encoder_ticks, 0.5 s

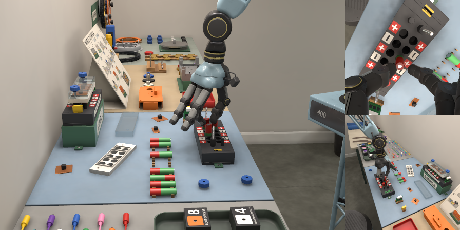R joints 28 14 1 134 1 28 -41, 468 -215 96, 6 -2 -100, 97 22 5, 19, tips 0 -23 176, 30 110 169, 0 20 178, -30 107 171. Torso joints 476. Camera 1043 862 558, -37 -86 -35, -92 39 0
2372,2209,2054,3571,2056,2372,1580,19,0,-23,176,30,110,169,0,20,178,-30,107,171,476

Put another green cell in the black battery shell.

2260,2299,2010,3416,2070,2450,1872,48,0,-38,176,30,122,160,0,36,178,-30,124,157,476
